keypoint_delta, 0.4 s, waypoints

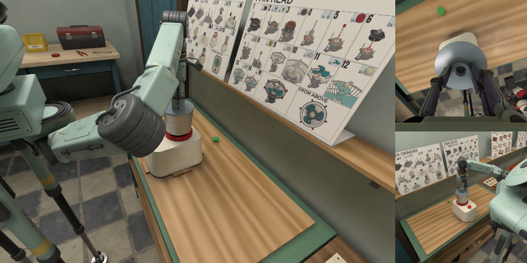R -61 328 643, -1 100 0, 14 0 -99, 47. Base. Camera 615, 2 58 81, 100 -3 0

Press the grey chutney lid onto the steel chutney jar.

R518480547478503481522498496 B500500500
